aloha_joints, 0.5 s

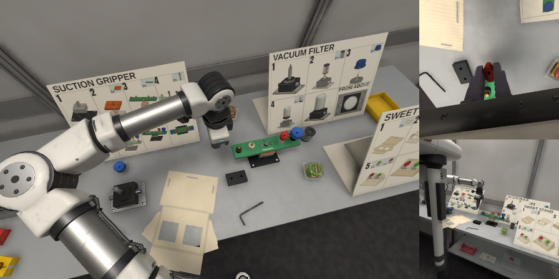R joints -45 103 83 120 75 90 14, 632 -117 134, 0 1 -100, 100 0 0, 15. Torso joints 603. Base. Camera 354 -57 655, 49 -7 -87, -21 -98 -4
[-0.783, 1.803, 1.441, 2.094, 1.304, 1.576, 0.240, 0.14, 0.603, 0.000, 0.000, 0.000]

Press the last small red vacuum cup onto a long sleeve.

[-0.533, 1.876, 1.415, 1.992, 1.226, 1.589, 0.082, 0.00, 0.603, 0.000, 0.000, 0.000]
